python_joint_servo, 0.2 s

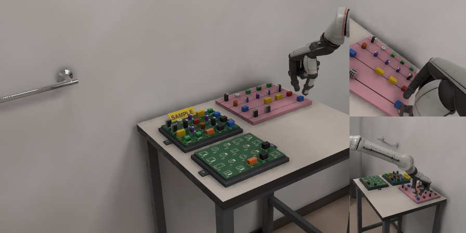R joints 20 31 80 14 40 -47, 783 -178 63, 5 1 -100, 100 3 5, 5, tips 22 47 177, 22 85 178, 9 62 106, -14 57 94, -31 55 85. Torso joints 348. Base. Camera -234 803 654, 81 -39 -44, -46 -88 -8
arm.servo_j([0.341, 0.532, 1.391, 0.246, 0.699, -0.823])
arm.gripper.move(0.005)
arm.move_thumb(0.022, 0.047, 0.177)
arm.move_index(0.022, 0.085, 0.178)
arm.move_middle(0.009, 0.062, 0.106)
arm.move_ring(-0.014, 0.057, 0.094)
arm.move_little(-0.031, 0.055, 0.085)
torso.move(0.348)
base.move(0.000, 0.000, 0.000)

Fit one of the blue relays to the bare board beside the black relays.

arm.servo_j([0.342, 0.544, 1.414, 0.281, 0.660, -0.841])
arm.gripper.move(0.006)
arm.move_thumb(0.022, 0.046, 0.177)
arm.move_index(0.022, 0.086, 0.178)
arm.move_middle(0.008, 0.062, 0.105)
arm.move_ring(-0.015, 0.057, 0.094)
arm.move_little(-0.030, 0.055, 0.085)
